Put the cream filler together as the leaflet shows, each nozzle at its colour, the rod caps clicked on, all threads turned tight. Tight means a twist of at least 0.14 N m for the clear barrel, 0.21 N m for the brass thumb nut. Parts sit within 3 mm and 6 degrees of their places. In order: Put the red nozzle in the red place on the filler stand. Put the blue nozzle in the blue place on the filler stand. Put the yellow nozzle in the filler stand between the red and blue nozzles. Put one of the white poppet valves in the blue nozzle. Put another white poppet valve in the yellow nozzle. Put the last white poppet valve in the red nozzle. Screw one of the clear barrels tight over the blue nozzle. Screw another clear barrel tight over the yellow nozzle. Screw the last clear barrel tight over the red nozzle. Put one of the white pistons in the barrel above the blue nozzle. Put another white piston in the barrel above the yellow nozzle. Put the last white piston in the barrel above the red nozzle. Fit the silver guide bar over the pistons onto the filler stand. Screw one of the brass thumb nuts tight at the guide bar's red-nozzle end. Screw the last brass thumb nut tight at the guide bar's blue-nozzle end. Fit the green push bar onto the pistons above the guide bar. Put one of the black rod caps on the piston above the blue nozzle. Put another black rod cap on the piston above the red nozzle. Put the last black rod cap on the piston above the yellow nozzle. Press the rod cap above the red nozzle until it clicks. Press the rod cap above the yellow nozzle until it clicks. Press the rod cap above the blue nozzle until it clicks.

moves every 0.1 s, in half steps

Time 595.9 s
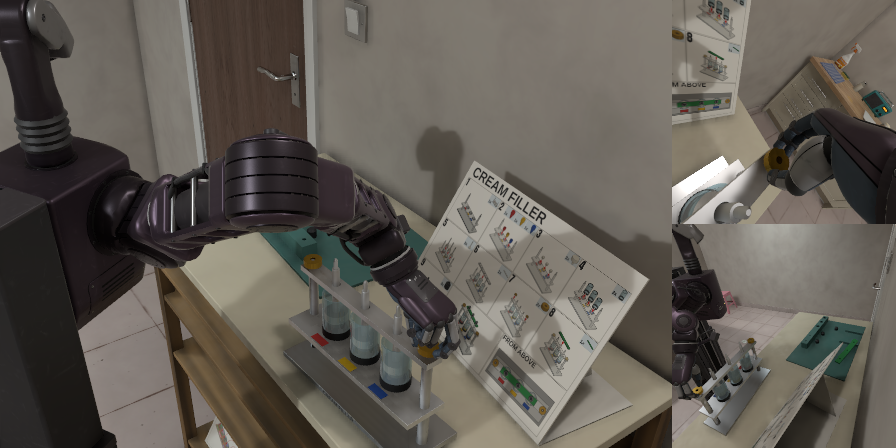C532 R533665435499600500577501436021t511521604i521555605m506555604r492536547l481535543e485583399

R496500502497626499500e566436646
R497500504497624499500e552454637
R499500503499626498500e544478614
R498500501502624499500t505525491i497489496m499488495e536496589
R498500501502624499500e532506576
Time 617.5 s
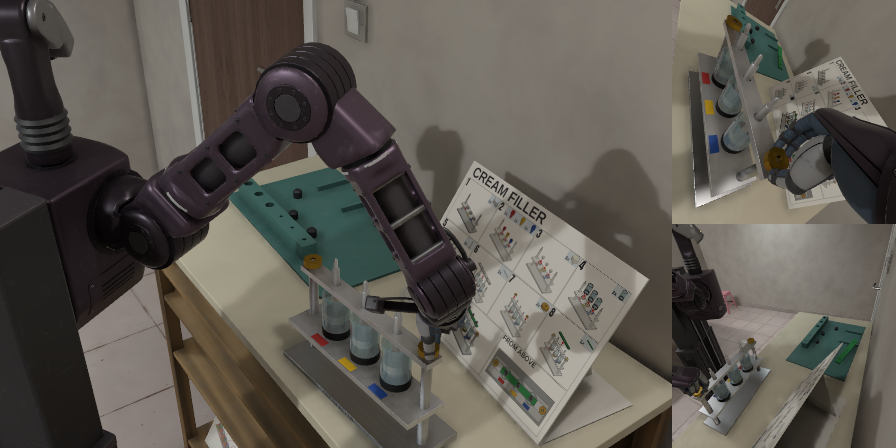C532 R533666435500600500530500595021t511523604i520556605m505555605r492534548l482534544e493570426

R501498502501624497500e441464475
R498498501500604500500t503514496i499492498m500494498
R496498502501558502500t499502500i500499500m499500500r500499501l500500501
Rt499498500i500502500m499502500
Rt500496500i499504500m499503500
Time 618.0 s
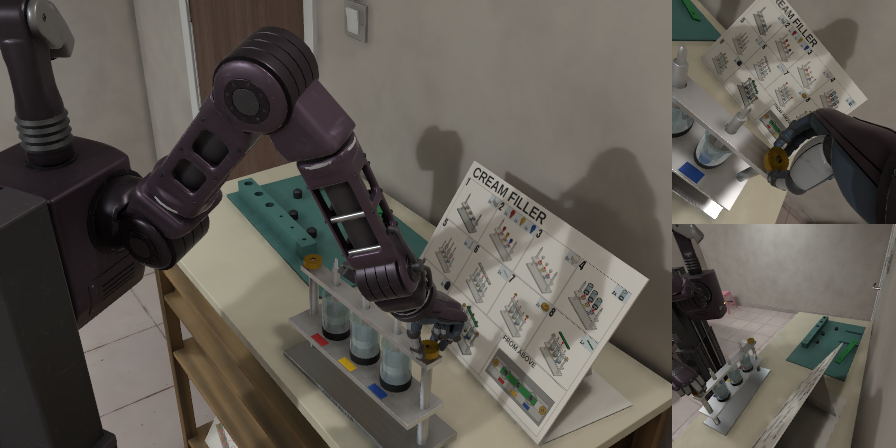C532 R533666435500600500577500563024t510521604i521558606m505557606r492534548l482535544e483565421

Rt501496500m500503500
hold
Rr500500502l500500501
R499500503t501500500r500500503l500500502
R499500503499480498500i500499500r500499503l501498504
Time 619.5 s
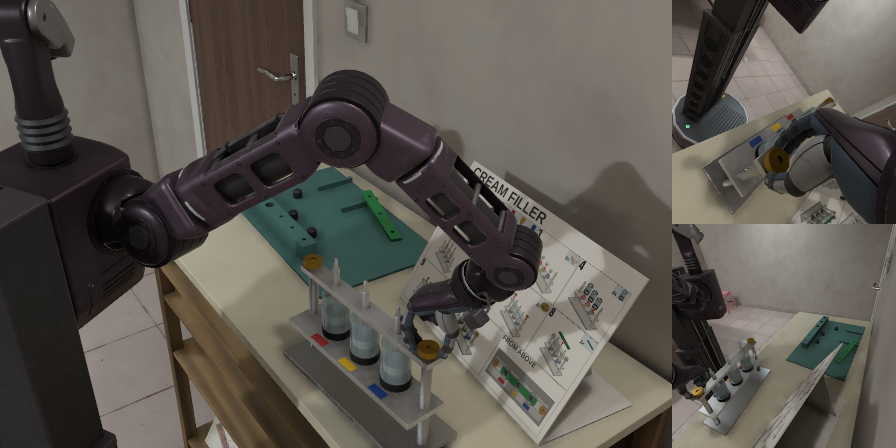C532 R533666435500600501412500548030t512518604i520560606m505560606r492534555l482533550e503579430

R499498503500436500500
R498498501498476501500i500494500m500495500
Ri500498500m500499500
R497500499500500500500t501513496i499494498m499495497r499500499l500500498
Rt503523492i498489496m500490495r499500497
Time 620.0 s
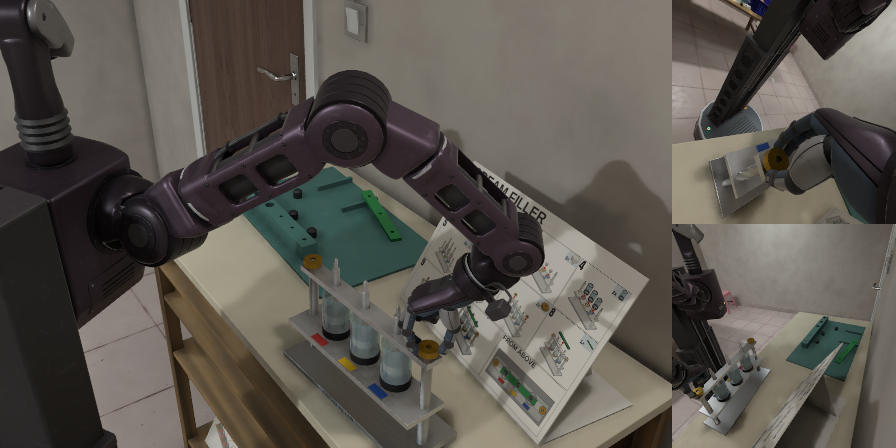C532 R533666435500600500405500530023t512521604i520556605m505556605r492534555l482533549e505580432

Rt503526491i498487496m500488495l501500498
R496498502500504500500t504525491i498486496l501500498
R496498502500538500500m499488495r500500498e498498496
R497498499500584500500t504525491r500500498l500500498
R497498499500616500500m499489496r500500498l500500498
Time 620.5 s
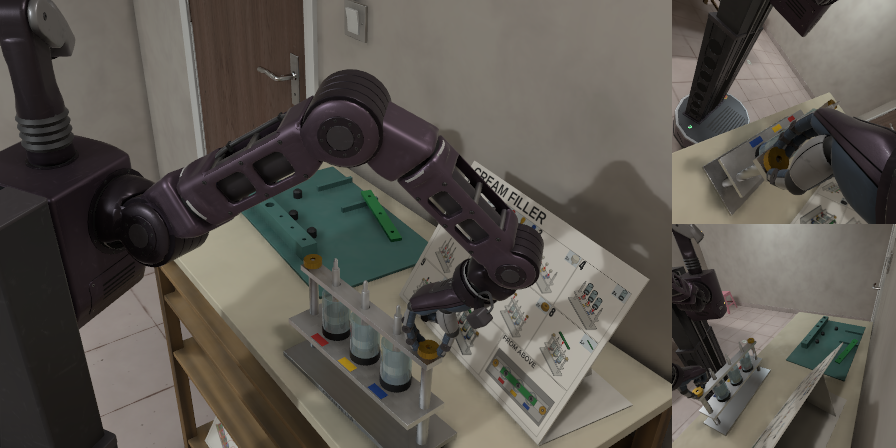C532 R533666435500600500422500562021t512522604i520556605m505555605r491534551l482533546e504579431

R497498499500624500500
R498498501500624500500r500501498l500501498e464468480
R498498501500626500500
R498498501500626500500
R498498501500626500500r500501498l500501499
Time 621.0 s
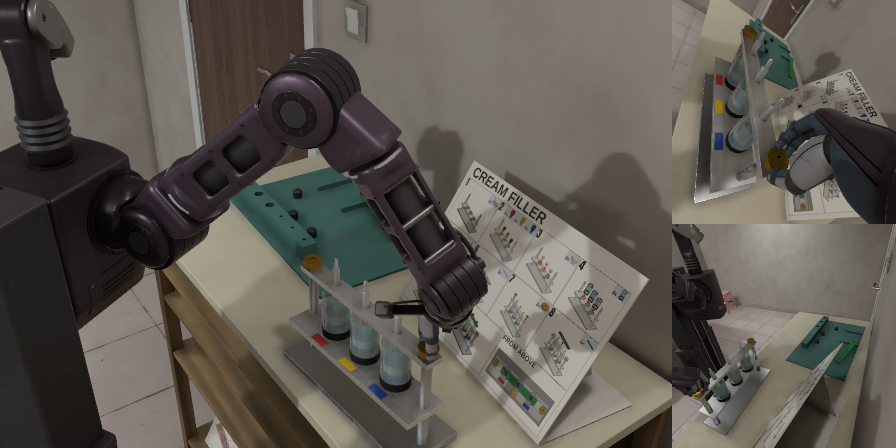C532 R533666435500600500518500598021t512522604i520556605m505555605r491535549l482534544e494571425

R498498501499624498500e446460484
R501498502499620498500t504522493i498488496m500490496
R498498501500586500500t501510498i499495499m500496499r500500501
R496498500501540502500t499500500i500501500m500501500l500499501
Rt500497500i500503500m500503500
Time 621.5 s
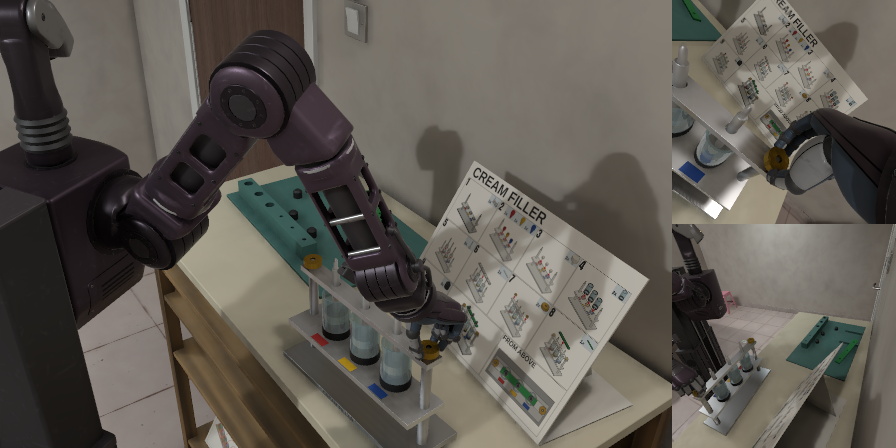C532 R532666435500600500577500563024t511521604i520558606m505557606r492535549l482534544e483565419

Rt500496500i500503500m500503500
hold
hold
Ri500501500
R502500504499496498500
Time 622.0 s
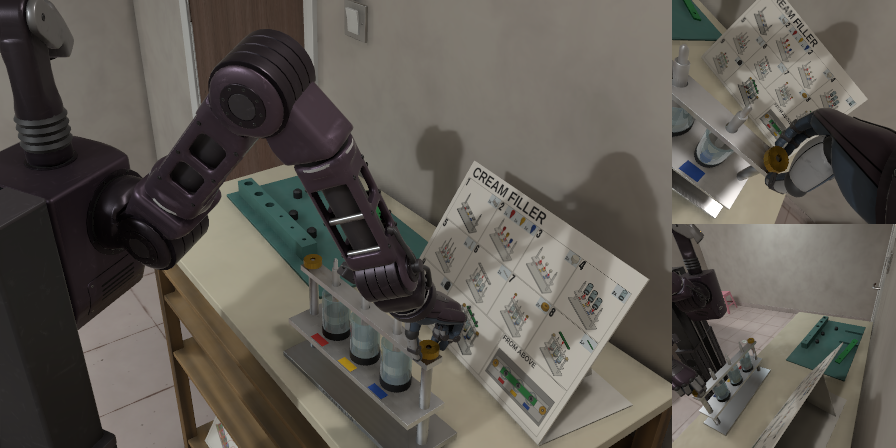C532 R532666435500600500577500564030t511518604i520561606m505559606r492535549l481534544e483565419

R502500504499464498500r500500501l501500501e525506524
R502498504499420498500t501500500m500501500l501499502
R497500504498390501500r500500502l501498502
R497502504499378503500r500498503l501499502
R496502502499376503500r500498503e557544517
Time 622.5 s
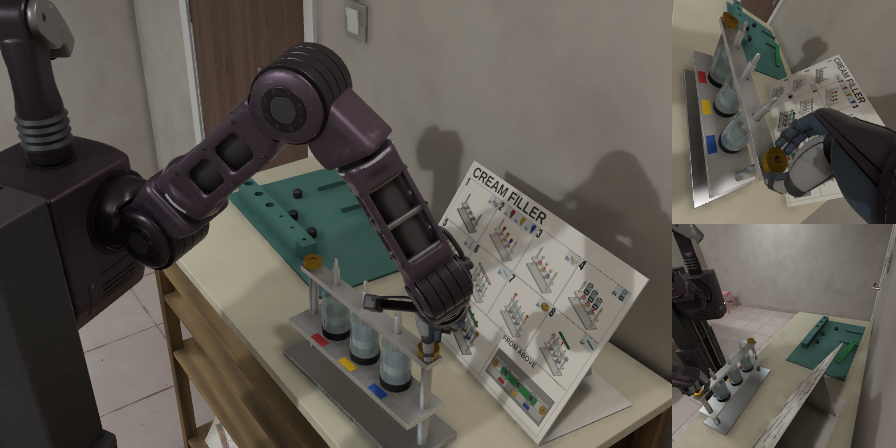C532 R533666435501600500511500599030t512518604i520561606m505560606r492534552l482532547e492569424

R496500500498376501500r500499503l500500501
R495500503500376500500l500500501
R496500502500378500500r500500502l500500501
R496500502500376500500l500500501e538534528
R498500501498378501500t501502500i500497500m500497500l500501502
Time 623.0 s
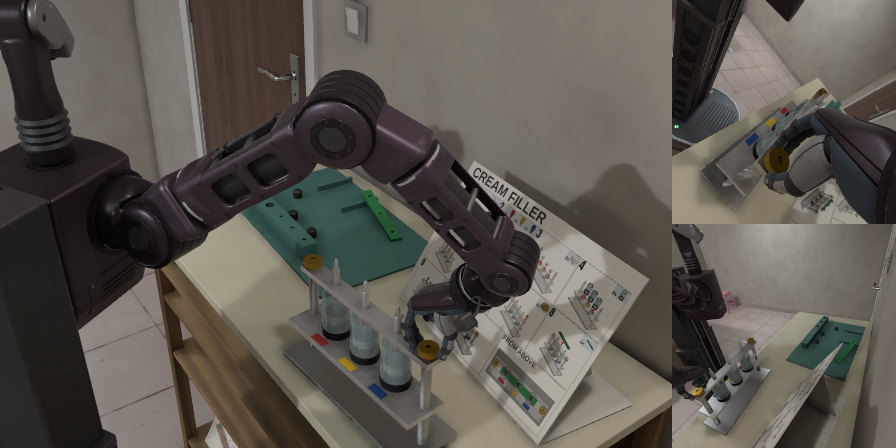C532 R532666435501600501419500558030t512518604i520561606m505560606r492533555l482532548e502579429

R499498503498410501500t501505500i500494500m500494500r500500501
R499498503498454501500i500494500
Rt500504500i500498499m500499499
Rt500506498i499495498m500496498
Rt501517495i499491497m500492496r500500498l500500498
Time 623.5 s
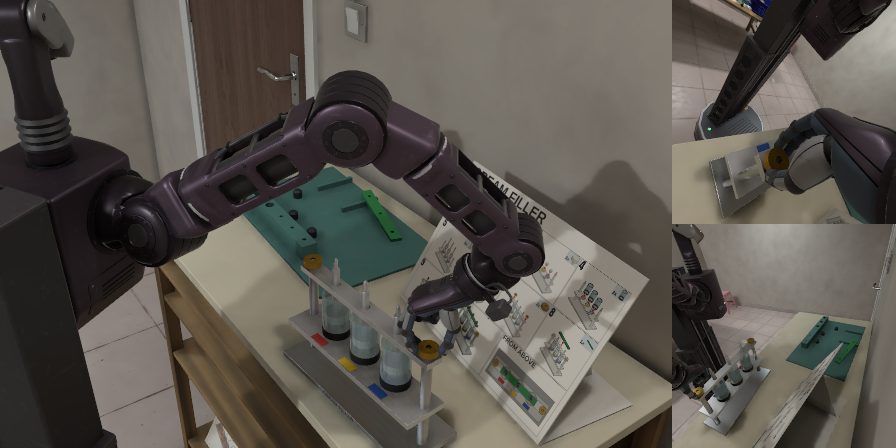C532 R533666435500600500405500530024t513521604i520557605m505557605r492533555l482533550e505580433

Rt502525491i498486496m500487495
Rt502525491m500487495r500500497l501500498
R496498502500514500500m500487495l501501498
R498498501502556499500r500500498
R498498501502598499500r500500498l500500498e483488475
R498498501500622500500r500500498l500500498
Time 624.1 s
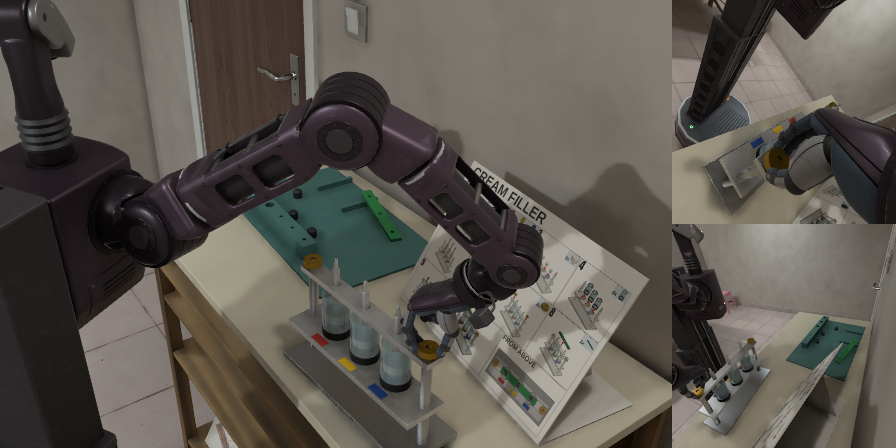C532 R532666435500600501420500560021t512522604i520556605m506556605r492533552l482534546e503579430

R499498503500626500500
R499498503500624500500r500500498l500500498
R499498503500626500500
R501498502500626500500e453458489
R501498502499624498500t504525491r500501499l500501499
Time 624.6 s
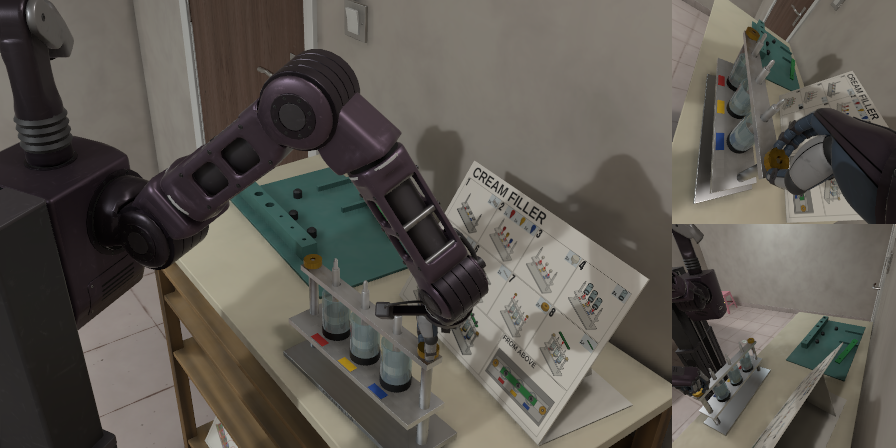C532 R532666435500600500515500599021t512522604i520555605m506556605r492533549l482534544e493570425

R503498501499624498500
R500498500500610500500t502517495i499492498m499491497e443476459
R497500499501566502500t499504499i500498500m500499500r500499500l500499500
R498500501500526500500t499499500i500502500m500502500
Rt499496500i500503500m500503500
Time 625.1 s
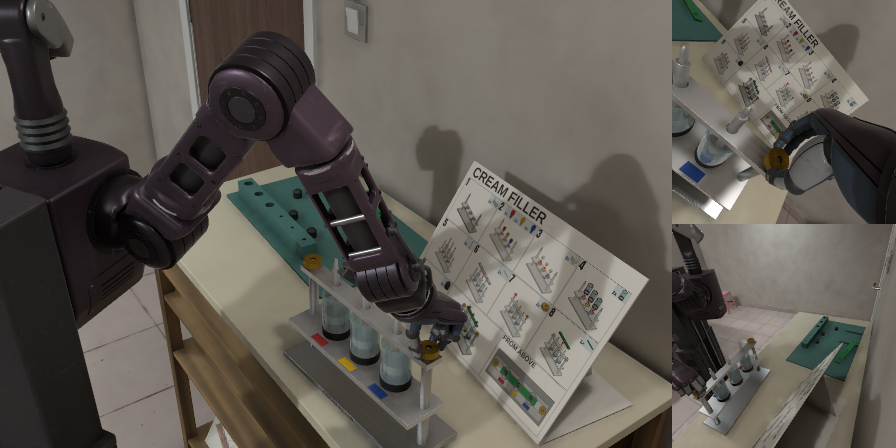C532 R532666435500600500577500564024t513521604i521557606m506558606r492533549l482534544e482565418

Ri499503500m500503500
Rm500502500
hold
Rt500499500
R499498503500486500500
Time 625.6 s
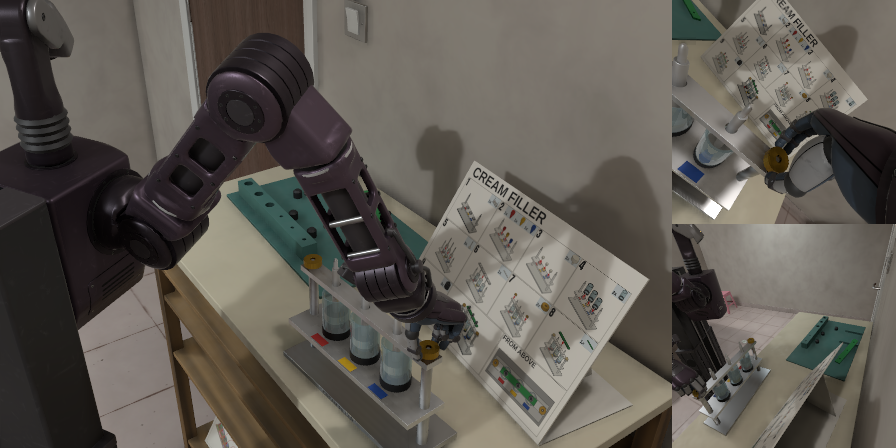C532 R533666435500600500577500564030t512518604i520560606m506560606r492533549l482533544e482565417

R502498504499446498500e535508536
R500500504499406498500r500500502l500500501
R497502504498384501500r500500503l500500503
R496502502499376503500
R496500500499376503500r500501504l501499504e557544517
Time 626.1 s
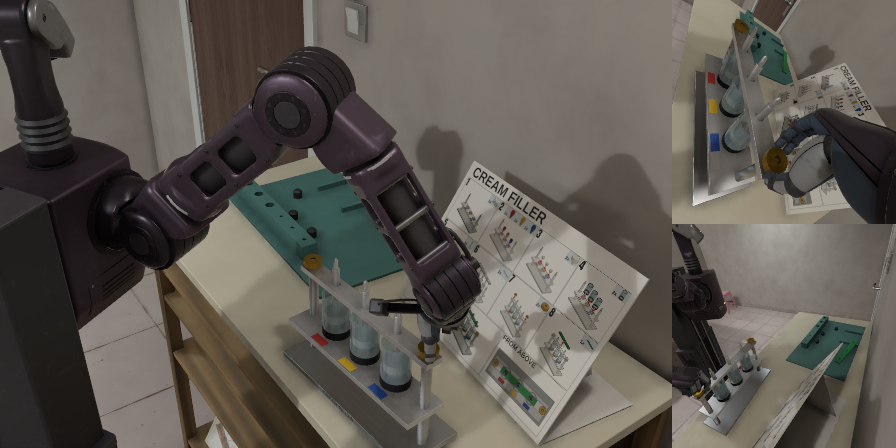C532 R533666435501600500513500599030t512518604i520560606m506560606r492533551l482533546e493570424

R496500500498376501500
R496500502498376501500r500501503l500500503
R497500504500378500500r500500502l500500501
R496498502500378500500l500500501e534530530
R498498501500388500500t500504501i500494500m500494500
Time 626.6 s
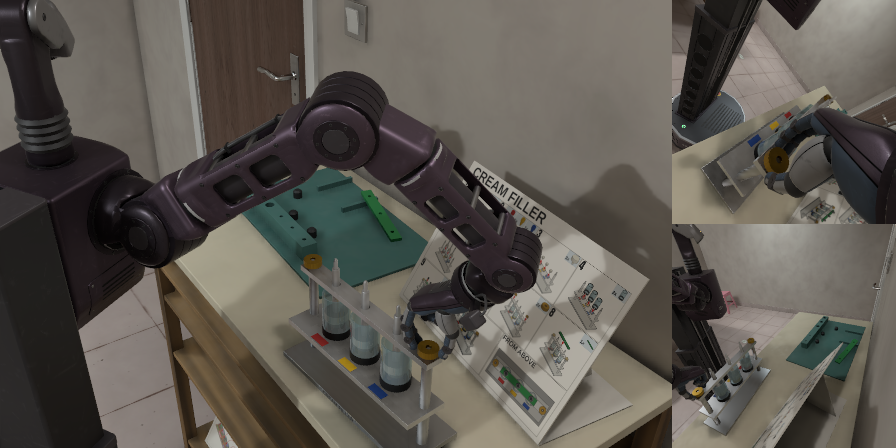C532 R533666435500600501414500551030t512518604i520560606m506560606r492534555l482533549e503579429

R498500501498428501500l500500501
R496500502498470501500t500505500i500494500m500494500
Ri500499499m500500499
Rt501512497i499493498m500495498r500500499l500500499
R500500500t502522493i498488496m499490496r500500498l501500498
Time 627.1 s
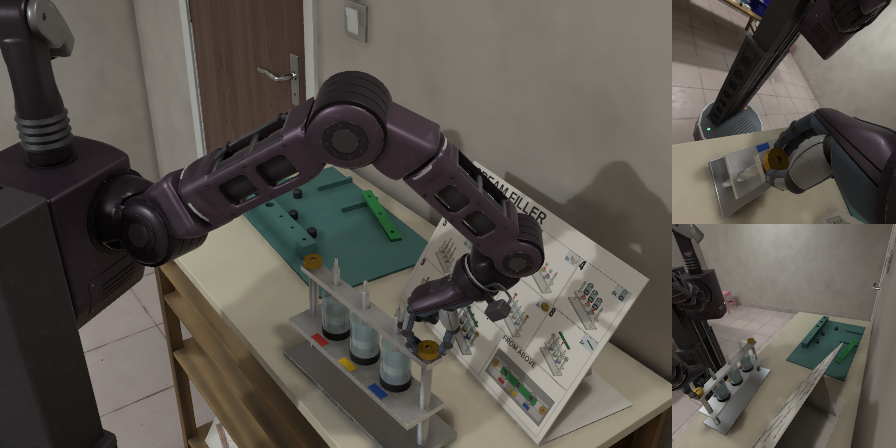C532 R533666435500600500405500531023t512521605i520557606m505557605r492534555l482533550e505580432

Rt504528489i498484495m499486494r500500497
Rt503526490l501500498
R497498499502530499500r500500498l501500498
R497498499502574499500m500487495r500500498
R497498499500610500500r500500498l500500498
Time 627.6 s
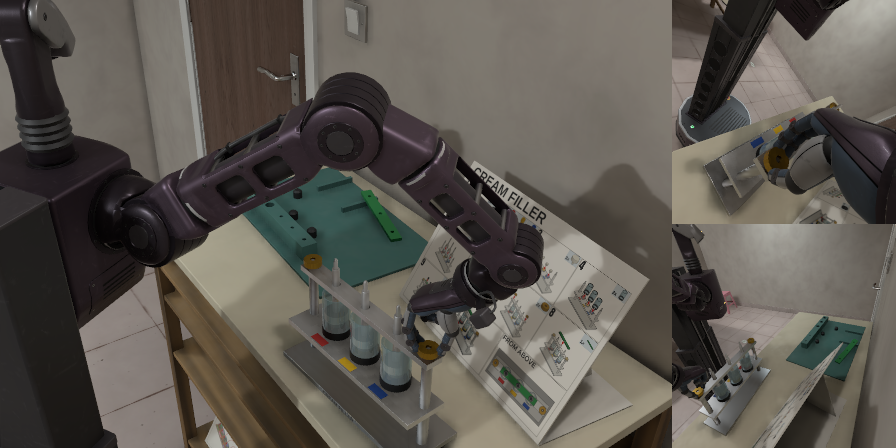C532 R533666435500600501419500559020t510523604i521556605m505555605r492533551l483533547e504580430

R498498501500622500500e471474476
R498498501500626500500t507525491r499500498l500500498
R498498501499626498500
R498498501500626500500
R498498501500624500500t506526490i497485495r500501498l500501499e449460487
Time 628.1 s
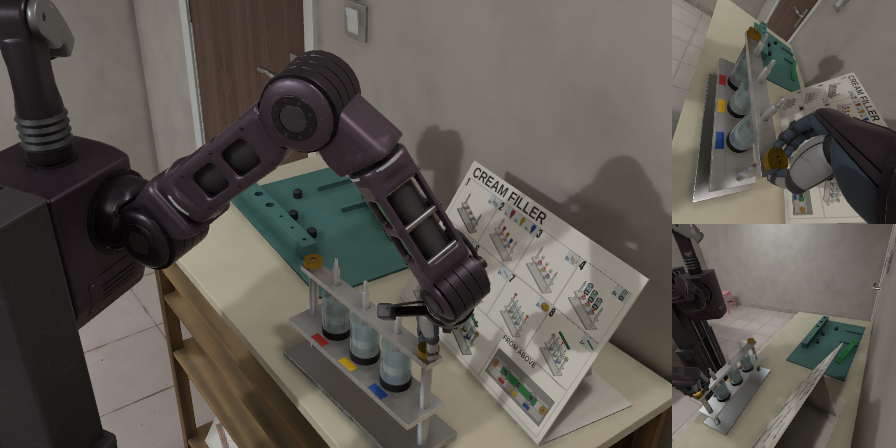C532 R533666435500600500513500599020t511522604i521556605m505555605r492533549l482533545e494572424

R498498501500622500500
R501498502499626498500t505525491m499489495
R496498500500596500500t502513497i499493498m500495498r500500501e448484456
R494498501501548502500t499500500i500501500m500501500r500499501l500499501
Rt500497500i500502500m501502500
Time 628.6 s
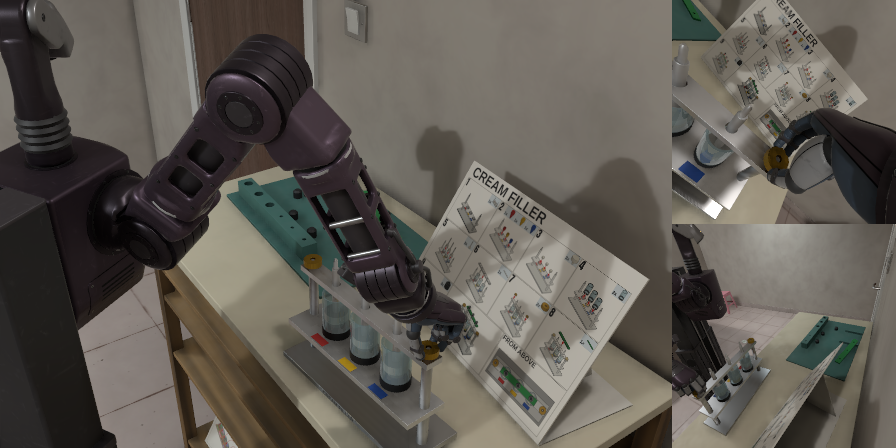C532 R532666435500600500578500563023t511522604i521558606m505557605r492533549l482533544e482565417

Rt500495500i500503500m500503500
Rt501495500i500503500m500504500
R499500503
Rt500498500
Rr500500501l500500501
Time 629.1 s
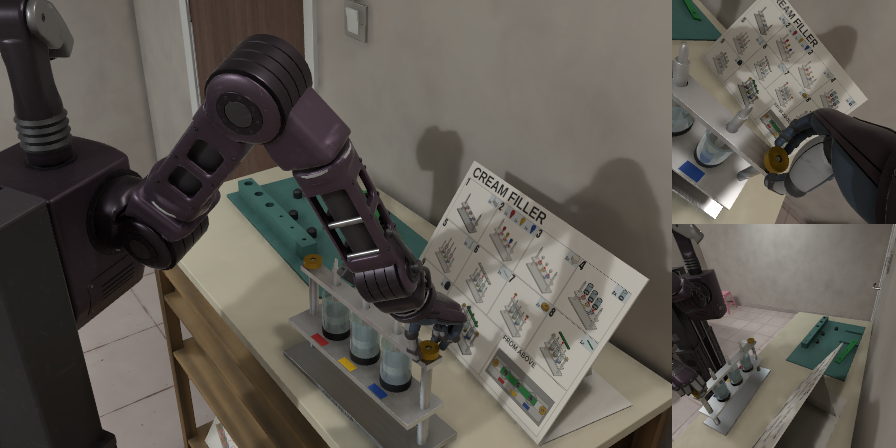C532 R532666435500600500577500564032t512517604i521561606m505561605r492533549l482533545e482565417

R502498504499472498500t501501500i499500500r500500502
R502498504499428498500r500501504l500501503
R499500503498394501500l500500503
R496502502499380503500r500500502
R496502502499376503500r500500502e560542522
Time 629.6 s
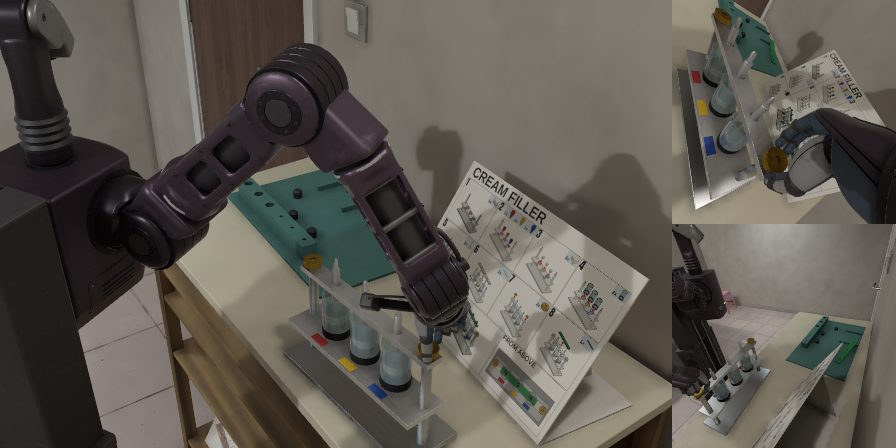C532 R533666435501600500516500599031t512518604i520561606m505561605r492534553l482533548e491569423

R495500503498374501500l501500501
R495500503498376501500r500500502l501500501
R496500502500376500500l501500502
R498500501500378500500l500500501e539536526
R498500501500376500500
